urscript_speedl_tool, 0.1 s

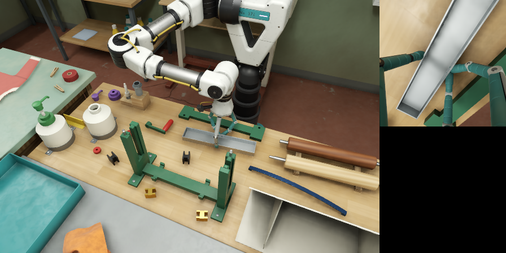R 79 816 658, -3 99 -10, 31 10 95, 42, tips 0 -43 199, 5 19 193, -5 19 193. Base. Camera 830, -4 75 66, 100 5 0

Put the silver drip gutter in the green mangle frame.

speedl(in_tool([0.011, -0.030, -0.054, 0.00, 0.00, 0.00]), a=5)
rq_move(216)
set_thumb([0.000, 0.000, 0.000])
set_index([0.000, 0.000, 0.000])
set_middle([0.000, 0.000, 0.000])
set_base([0.000, 0.000, 0.00])
